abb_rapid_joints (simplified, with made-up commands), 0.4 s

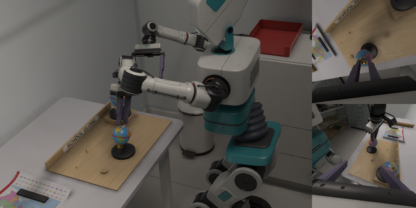R joints 69 35 -49 88 112 -90 132, 463 -50 975, -20 73 -65, 98 21 -7, 128. L joints 117 32 -116 102 -81 97 40, 455 247 911, 1 40 -92, -37 -85 -38, 27. Torso joints 273. Base. Camera -430 1705 2018, 38 -77 -52, -92 -39 -8
T_ROB_R: MoveAbsJ [69.0,34.6,-48.8,87.7,112.3,-89.6,132.1], v10, fine, tool0;
T_ROB_R: g_MoveTo 128.0;
T_ROB_L: MoveAbsJ [117.0,32.5,-115.5,101.6,-81.1,96.7,40.4], v10, fine, tool0;
T_ROB_L: g_MoveTo 27.1;
Set_torso [272.8];
Set_base [0.0,0.0,0.0];

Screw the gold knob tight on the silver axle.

T_ROB_R: MoveAbsJ [69.0,34.7,-48.8,87.7,112.3,-89.6,132.0], v10, fine, tool0;
T_ROB_L: MoveAbsJ [119.4,31.5,-118.9,101.4,-79.1,94.2,95.1], v40, fine, tool0;
